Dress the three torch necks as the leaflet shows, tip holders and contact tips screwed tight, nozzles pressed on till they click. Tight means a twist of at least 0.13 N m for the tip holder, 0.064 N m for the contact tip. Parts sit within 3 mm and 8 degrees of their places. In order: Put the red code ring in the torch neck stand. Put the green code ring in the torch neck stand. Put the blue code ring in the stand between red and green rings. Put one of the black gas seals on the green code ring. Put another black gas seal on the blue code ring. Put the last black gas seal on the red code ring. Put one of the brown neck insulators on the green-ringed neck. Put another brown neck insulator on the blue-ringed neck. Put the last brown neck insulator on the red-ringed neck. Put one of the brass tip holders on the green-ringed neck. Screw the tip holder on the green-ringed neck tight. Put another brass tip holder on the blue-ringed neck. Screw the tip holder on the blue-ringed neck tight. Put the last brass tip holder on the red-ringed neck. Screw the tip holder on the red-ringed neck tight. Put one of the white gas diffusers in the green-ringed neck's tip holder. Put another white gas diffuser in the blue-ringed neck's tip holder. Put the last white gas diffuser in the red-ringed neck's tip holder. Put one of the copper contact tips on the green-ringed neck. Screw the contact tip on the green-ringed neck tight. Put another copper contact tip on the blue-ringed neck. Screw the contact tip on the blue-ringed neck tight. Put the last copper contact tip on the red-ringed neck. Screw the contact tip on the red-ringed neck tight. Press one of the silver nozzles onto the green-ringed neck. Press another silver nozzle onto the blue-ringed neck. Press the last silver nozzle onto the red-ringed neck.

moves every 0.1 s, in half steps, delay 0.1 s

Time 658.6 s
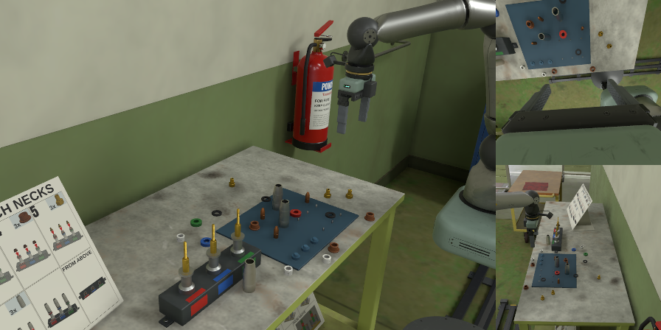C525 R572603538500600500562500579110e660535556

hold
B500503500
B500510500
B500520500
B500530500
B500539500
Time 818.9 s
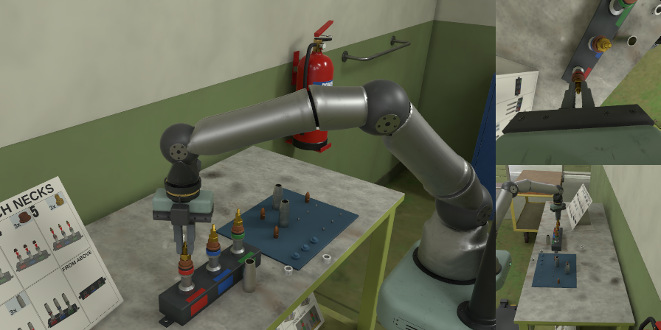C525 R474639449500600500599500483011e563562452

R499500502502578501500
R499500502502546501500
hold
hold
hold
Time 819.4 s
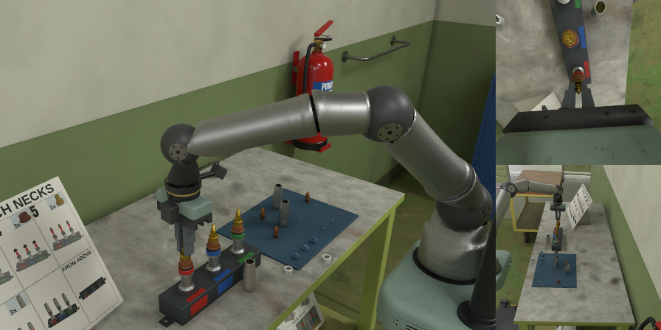C525 R474639449500600500573500432011e563564448

R499500502500500500514
hold
hold
hold
R501502498500482500500
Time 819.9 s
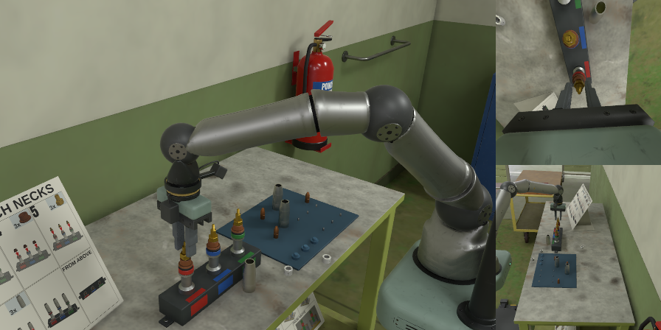C525 R474639449500600500573500432025e563564448

R500502500500450500500
R498500499500422500500
R498498499500404500500e497494516
R500498500500394500500
R500500500500392500500
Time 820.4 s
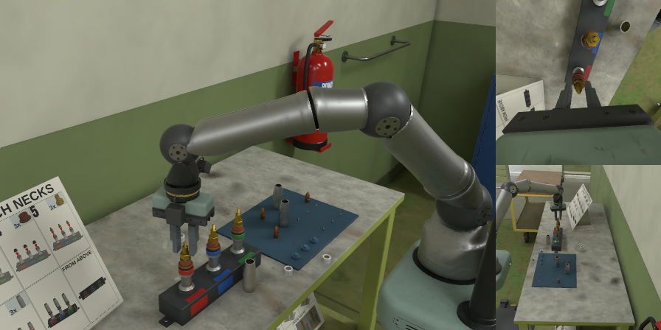C525 R474639449500600500598500480025e563562451

R499500502500392500500
R500500500500390500500
R501498498500390500500
R499500497500392500500
R498500499500392500500
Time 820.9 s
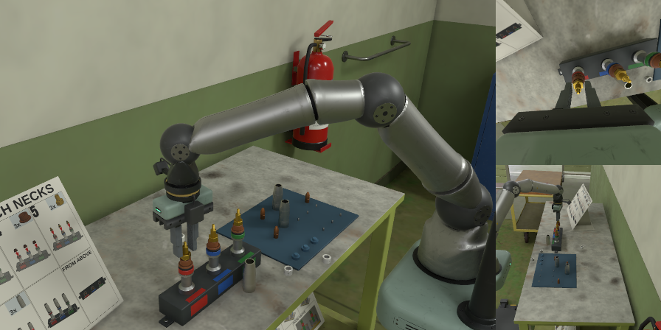C525 R474639449500600500566500575025e562560458

R500500500500392500500
R500500500500392500500e496498518
R500500500500392500500
R501500498500392500500
R502498501500392500500
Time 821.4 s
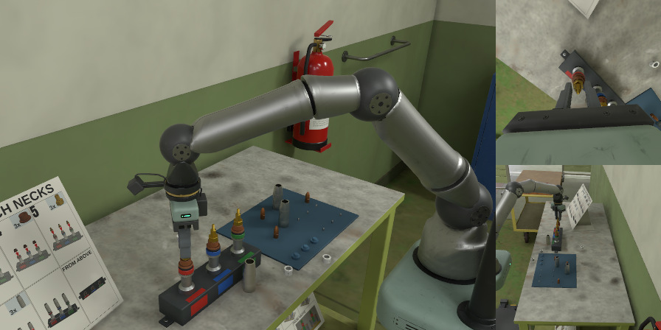C525 R474639449500600500468500595025e561560464

R502500501500392500500
R499500502500392500500
R499500502500390500500
R500500500500390500500
R500500500502392501500
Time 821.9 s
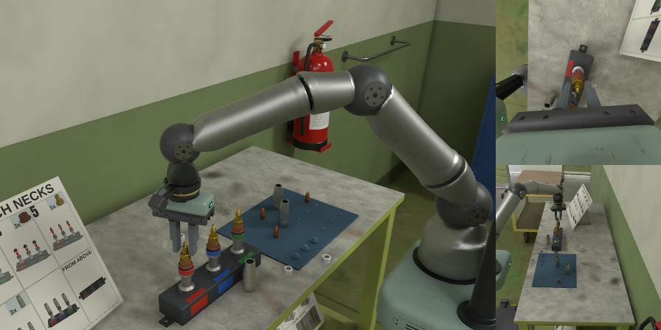C525 R474639449500600500402500519025e559560472

R500500500500392500500e497502516
R500500500500400500500
R500500500500412500500
R500500500500436500500
R500500500500466500500
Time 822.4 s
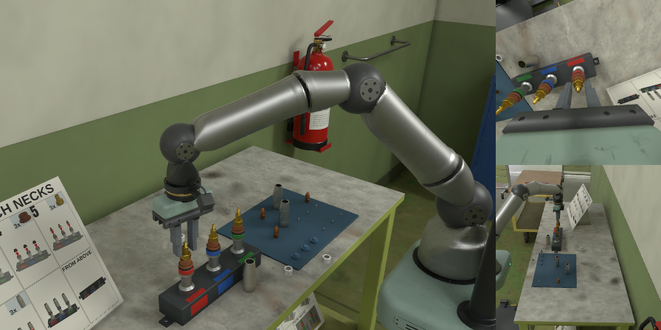C525 R474639449500600500429500430025e558560477

R500500500500488500476
hold
hold
R500500500
R500500500500518500500
